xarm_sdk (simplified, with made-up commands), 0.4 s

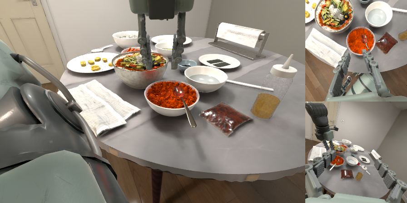R 389 15 333, 38 92 -7, 92 -36 15, 116. L 321 303 191, 30 31 -90, 77 -64 4, 40. Camera 121 69 304, 49 65 -58, 80 -60 0
right.set_servo_cartesian([388.6, 15.2, 332.8, 114.9, -80.4, 133.1])
right.set_gripper_position(850)
left.set_servo_cartesian([320.6, 302.8, 190.7, 177.4, -25.4, 51.6])
left.set_gripper_position(296)

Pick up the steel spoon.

right.set_servo_cartesian([388.7, 15.6, 332.7, 114.8, -80.4, 133.4])
left.set_servo_cartesian([336.0, 225.6, 138.6, 179.5, -18.4, 57.5])
